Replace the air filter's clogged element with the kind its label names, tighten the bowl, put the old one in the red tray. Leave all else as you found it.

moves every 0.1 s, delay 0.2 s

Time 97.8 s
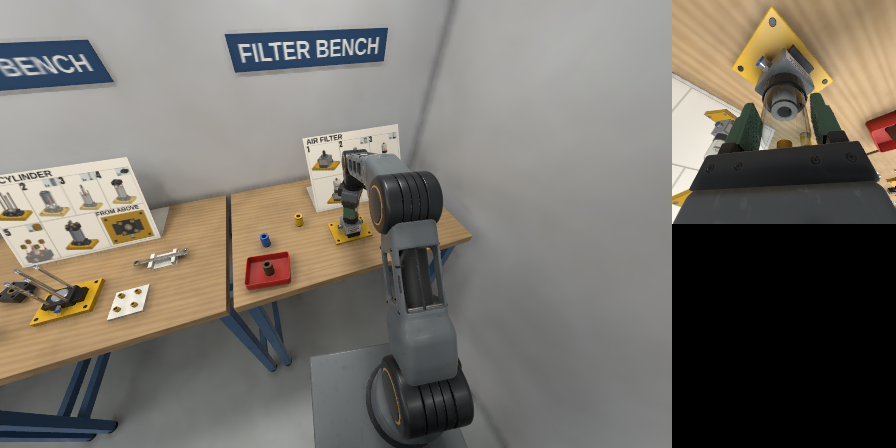C546 R513639398500600500490500401060e526560319

R500500500501445499500
R500500500500446500500
R500499499500455500500
R500500500500475500500
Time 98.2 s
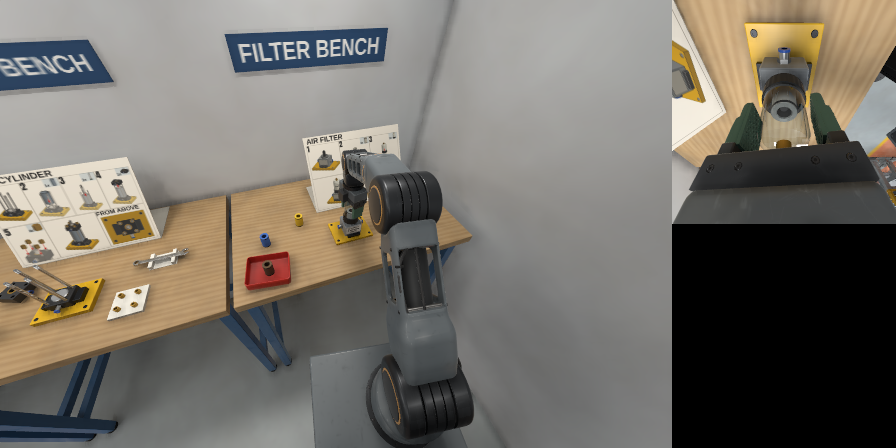C546 R513639398500600500566500425060e526560319

R500500500
hold
hold
R500499500500500500460
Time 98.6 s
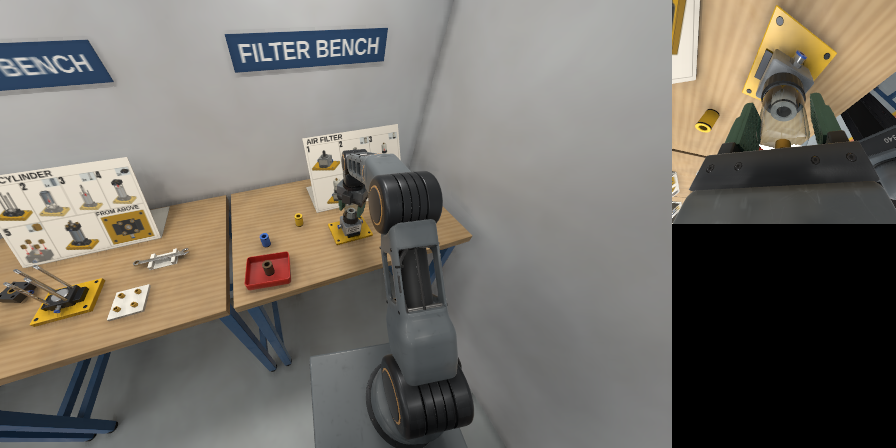C546 R513639398500600500587500450060e526560319

R500500500500500500460
R500500500500500500460
hold
R500500500500500500460
R501500500500500500460
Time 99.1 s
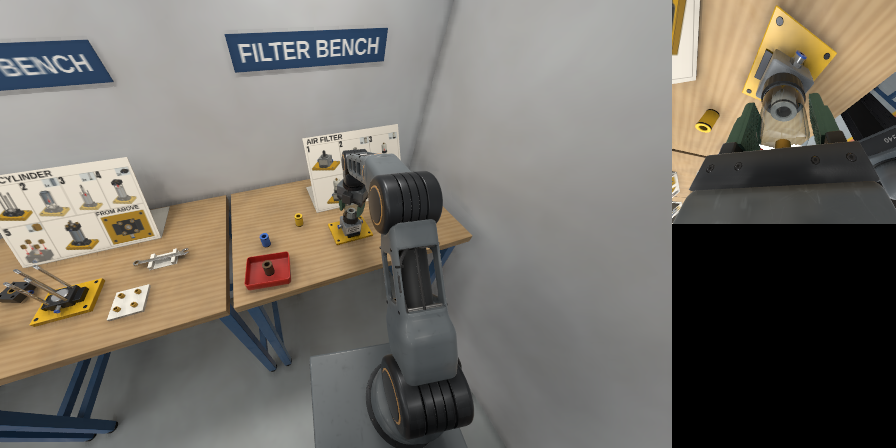C546 R513639398500600500587500450050e526560319

R501500500500500500490
R501500500500500500490
R501500500500509500490
R501500500500530500500
R501500500500547500500
